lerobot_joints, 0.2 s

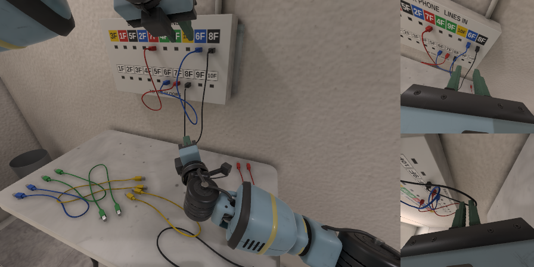R joints 95 10 -74 92 -28 -62 -21, 680 59 912, 97 24 6, 10 -17 -98, 8. L joints 151 25 -75 91 64 -79 -118, 632 57 1205, 86 -22 -46, -20 -98 10, 28. Torso joints 282. Base. Head 2 31. Camera 240 3 1206, 86 3 -51, 3 -100 0
{"right_j1.pos": 95.1, "right_j2.pos": 9.5, "right_j3.pos": -73.9, "right_j4.pos": 92.0, "right_j5.pos": -27.5, "right_j6.pos": -61.8, "right_j7.pos": -21.1, "right_grip.pos": 8, "left_j1.pos": 151.5, "left_j2.pos": 24.5, "left_j3.pos": -74.9, "left_j4.pos": 91.5, "left_j5.pos": 64.2, "left_j6.pos": -78.6, "left_j7.pos": -118.3, "left_grip.pos": 25, "t1.pos": 281.5, "forward.pos": 0.0, "left.pos": 0.0, "turn_left.pos": 0.0, "pan.pos": 2.0, "tilt.pos": 30.9}

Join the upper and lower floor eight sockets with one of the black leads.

{"right_j1.pos": 95.1, "right_j2.pos": 9.9, "right_j3.pos": -74.3, "right_j4.pos": 92.7, "right_j5.pos": -24.4, "right_j6.pos": -62.3, "right_j7.pos": -22.8, "right_grip.pos": 11, "left_j1.pos": 151.5, "left_j2.pos": 24.5, "left_j3.pos": -74.9, "left_j4.pos": 91.3, "left_j5.pos": 64.3, "left_j6.pos": -78.5, "left_j7.pos": -118.5, "left_grip.pos": 25, "t1.pos": 281.2, "forward.pos": 0.0, "left.pos": 0.0, "turn_left.pos": 0.0, "pan.pos": 2.0, "tilt.pos": 30.9}
